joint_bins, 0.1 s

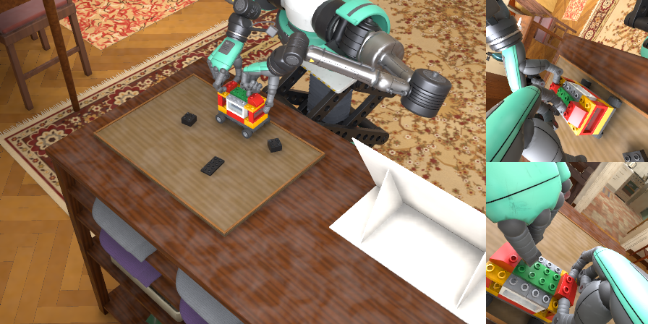R joints 130 21 -93 121 73 -78 91, 437 81 926, 1 7 -100, 97 24 3, 16, tips 17 25 106, 17 67 108, 6 45 63, -10 43 56, -22 42 51. L joints 130 83 -91 129 120 -70 -52, 423 196 954, 31 4 -95, 5 100 6, 48, tips 15 -3 124, 16 -90 125, 6 -44 74, -10 -41 65, -22 -39 60. Torso joints 124. Base. Camera 1163 1217 1969, -40 -59 -70, -82 57 -1

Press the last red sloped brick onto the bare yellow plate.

130 128 126 128 129 130 129 39 128 124 128 127 133 129 128 128 128 128 128 128 128 128 128 130 127 130 126 131 125 128 127 128 128 128 128 128 128 128 128 128 128 128 128 128 128 128 128 128 128 128
